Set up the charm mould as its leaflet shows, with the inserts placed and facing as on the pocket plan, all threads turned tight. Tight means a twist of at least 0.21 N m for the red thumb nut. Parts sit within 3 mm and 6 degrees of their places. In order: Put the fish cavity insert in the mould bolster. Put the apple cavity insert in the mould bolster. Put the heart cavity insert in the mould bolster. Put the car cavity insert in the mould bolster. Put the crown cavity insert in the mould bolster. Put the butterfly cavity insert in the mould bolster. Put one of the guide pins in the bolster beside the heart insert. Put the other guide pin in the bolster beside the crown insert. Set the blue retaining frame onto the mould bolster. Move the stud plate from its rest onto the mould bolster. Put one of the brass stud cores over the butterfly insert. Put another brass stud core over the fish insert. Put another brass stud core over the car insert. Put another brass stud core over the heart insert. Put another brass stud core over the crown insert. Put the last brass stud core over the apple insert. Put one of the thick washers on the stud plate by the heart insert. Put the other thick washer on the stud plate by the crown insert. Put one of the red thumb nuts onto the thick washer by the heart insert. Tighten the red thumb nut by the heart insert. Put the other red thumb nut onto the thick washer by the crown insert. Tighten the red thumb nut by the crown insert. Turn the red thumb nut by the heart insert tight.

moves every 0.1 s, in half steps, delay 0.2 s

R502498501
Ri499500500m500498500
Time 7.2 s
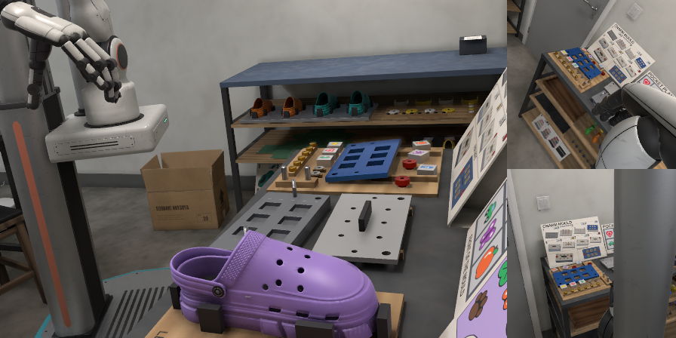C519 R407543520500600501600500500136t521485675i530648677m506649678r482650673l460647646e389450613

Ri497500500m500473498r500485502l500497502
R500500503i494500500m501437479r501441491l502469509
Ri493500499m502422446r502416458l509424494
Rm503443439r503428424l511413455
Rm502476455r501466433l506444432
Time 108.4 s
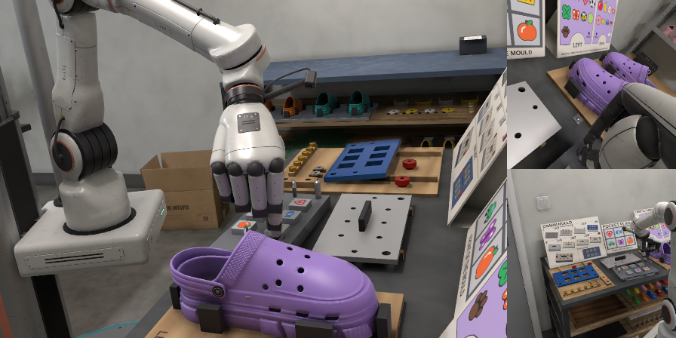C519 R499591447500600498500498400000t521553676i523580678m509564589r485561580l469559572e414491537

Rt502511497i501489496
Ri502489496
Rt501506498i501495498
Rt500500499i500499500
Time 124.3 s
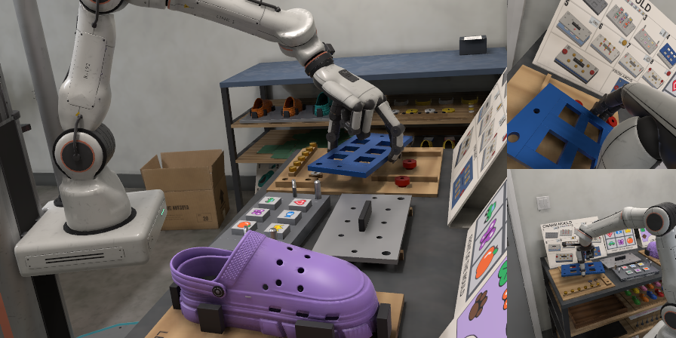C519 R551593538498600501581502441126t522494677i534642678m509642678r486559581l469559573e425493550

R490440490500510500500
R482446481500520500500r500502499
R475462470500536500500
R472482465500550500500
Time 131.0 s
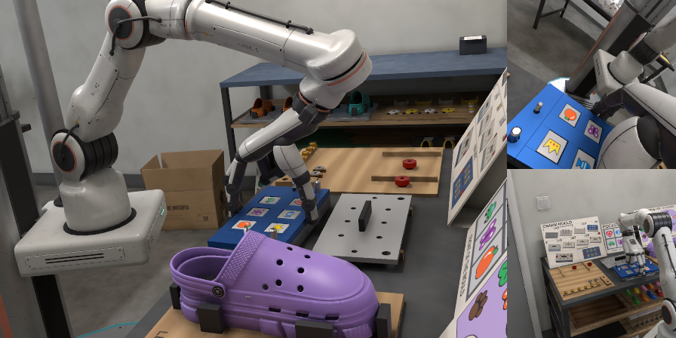C519 R500597477500600501410500544126t521494677i534642678m509642678r486561579l469559572e446509519

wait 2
R497498500t500516502i500491502m500491501
Rt501500500i500499500m500499500
Rt500499500i500501500m500501500
Rt500499500i500502500m500502500
R499496502t500499500i500502500m500502500
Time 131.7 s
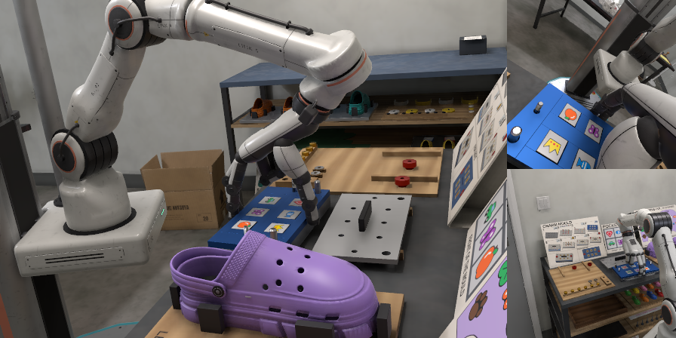C519 R500598477500600501410499544129t521492676i534642678m509642678r486561579l469559572e446510519

Ri500502500m500503500
Rt500496500i500503500m500504500r500497504l501497503
Rt500495499r500498504l501497505
Rr500497509l501497508
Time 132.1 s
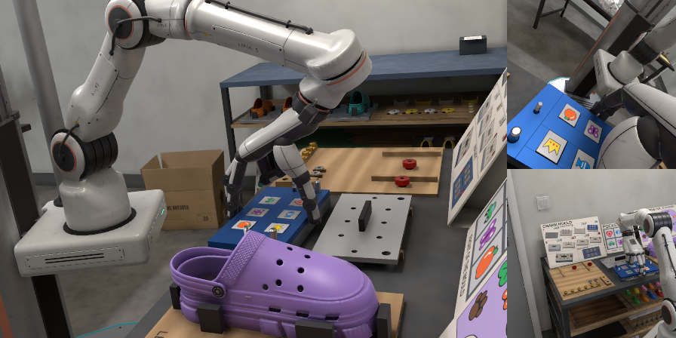C519 R500597477500600501410500544134t521490676i534646678m509645678r486561579l469559572e446509519

Rr500500506l501499506
Rr500499504l501499504
Rr500500503l500500502
Rl500500503
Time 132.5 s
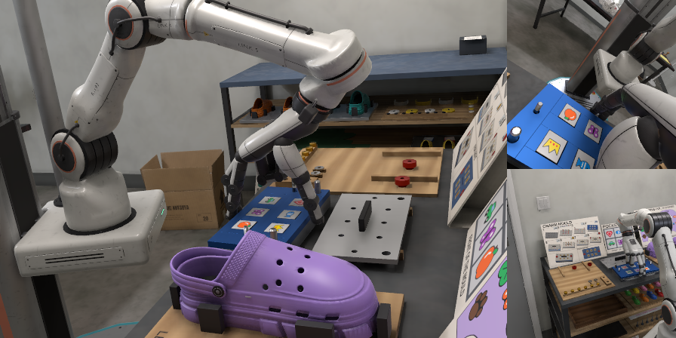C519 R500597477500600501410500544136t521486675i534648677m509648678r486558588l470556580e446509519

Rr499500503
Rr499500503l501500503
hold
Rr500499502
hold
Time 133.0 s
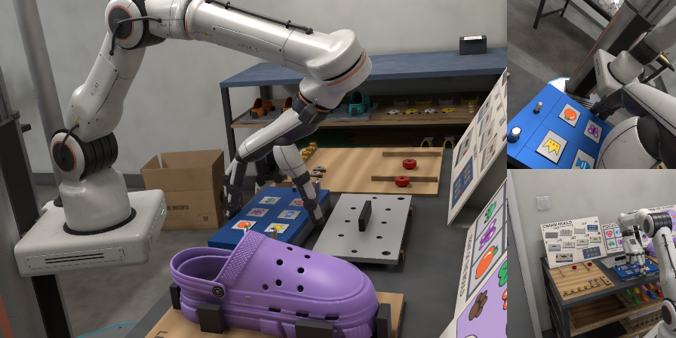C519 R500597477500600501410500544136t521486675i534648677m509648678r485558592l470555584e446509519

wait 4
R497492500
R497478500
R499468502
R499466502
R499476502
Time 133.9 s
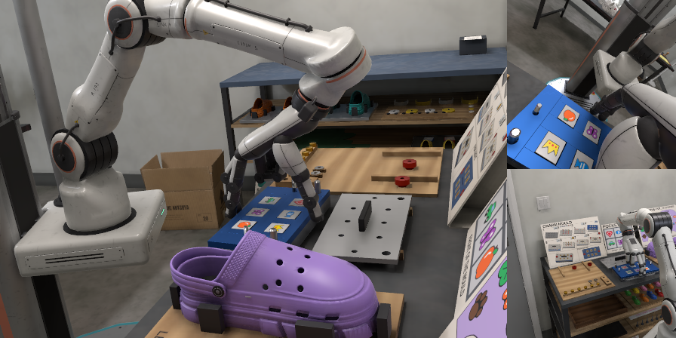C519 R500595477500600501410500543136t521486675i534647677m509648678r486557594l470555585e446509519

hold
R497498500
hold
hold
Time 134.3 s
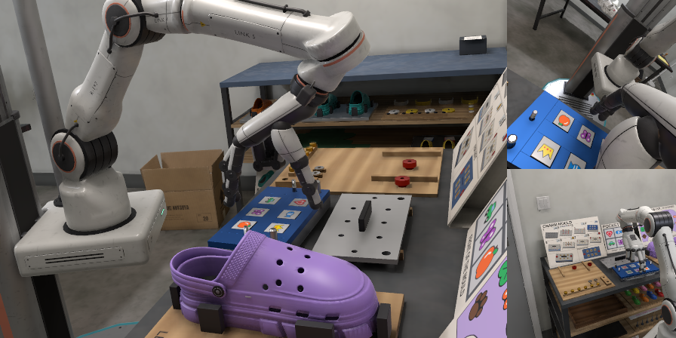C519 R500591477500600501410500544136t521486675i534647677m509648678r486557594l470555585e445508519

R499482502t500510501i500493501m500495500
R502466501500498500500t500516501i500487501m500489500
R507466498500484500500t500515501i500488500m500488500
R513480497500470500500t500512500i500490499m500488500
R518490497499458502500t500512500i500490500m500488500
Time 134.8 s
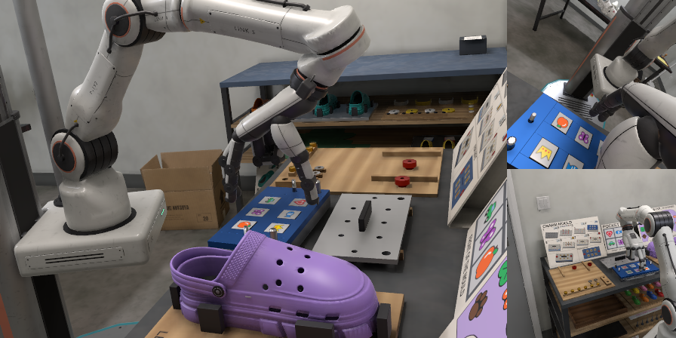C519 R500587477501600501410500543125t521495677i534640679m509643678r486557594l470555585e445508520

R517496495497450500500t500514500i500488500m500488500
R519498495498444499500t500513500i500487500m500488500
R521498494498444499500t500511500i500489500m500488500
R522496495497446500500t500509500i500488500m500488500
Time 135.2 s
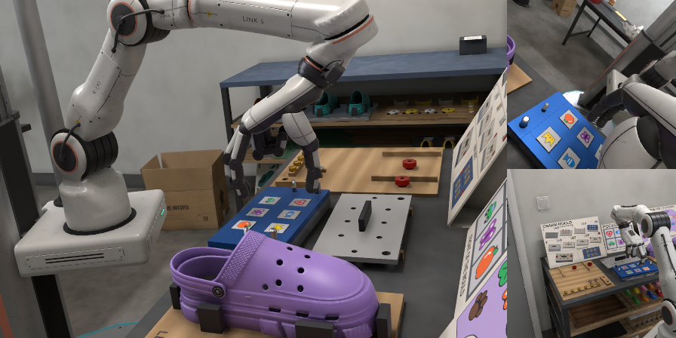C519 R504585476500600502401500515094t521511677i534626678m509627678r486557594l470555585e446508523

R522496495497446500500t500509500i500488500m500488500
R522498495498446499500t500508500i500488500m500488500
R522498495498446499500t500509500i500488500m500488500
R522496495498446499500t500509500i500488500m500488500
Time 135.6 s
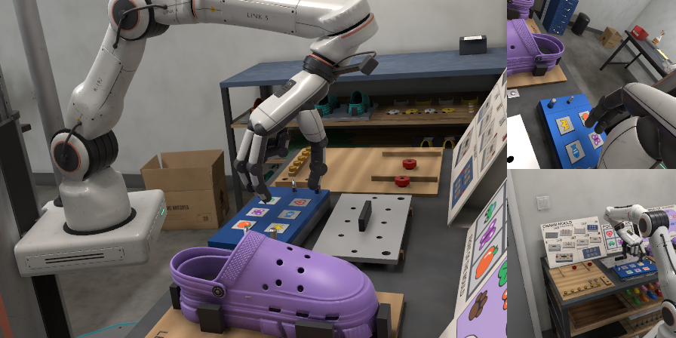C519 R508585474499600502404500473066t521524677i534610678m509612678r486557594l470555585e446506528

R521496496500446497500t500509500i500489500m500488500
R519496495500446497500t500509500i500494500m500495500
R521496494498446496500t500503500i500497500m500495500
R522496495497444497500t500504500m500498500
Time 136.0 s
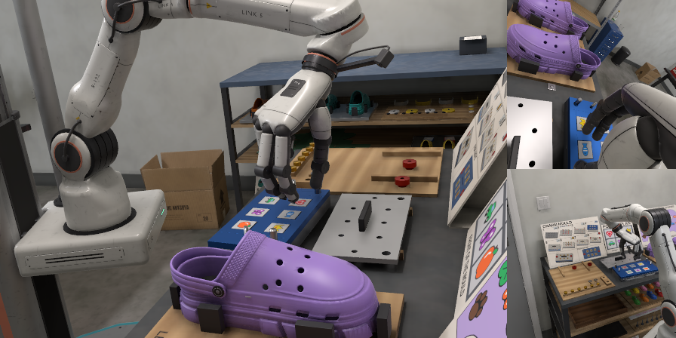C519 R513585473498600502423500437040t521534677i534595678m509597678r486557594l470555585e441502532

R521496496497446497500t500502499i500498499m500497499l500500499
R521496496498446496500t501508498i499495499m500495498r500500497l500501497
R519498495500448497500t500501500i500501500m499500500r501500500l500500499
R521498494500446497500i500502501m500501501r500500501l500500501
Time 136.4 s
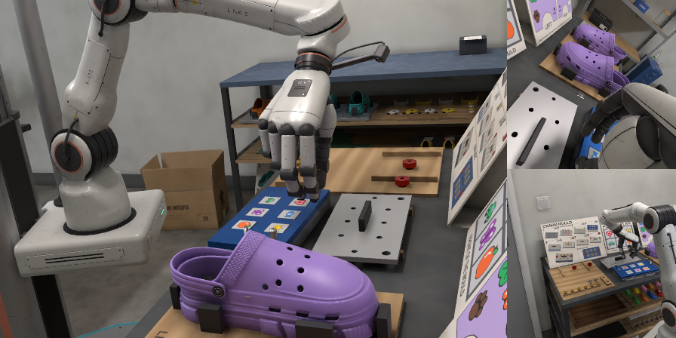C519 R518585471498600501455500411031t521540677i534592678m509592678r486557594l470555585e434498536

R521498494501446496500
R519496495501446496500
R519496495499446494500
R521496494499446494500l501500500
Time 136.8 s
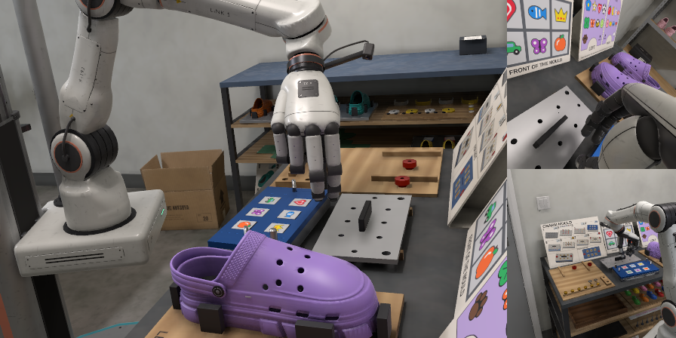C519 R524585469498600502500502400030t521541677i534592678m509592678r486557594l469556585e426494538

R521496494500446497500
R519496492500446497500
R521496494501446496500
R519498492501448496500
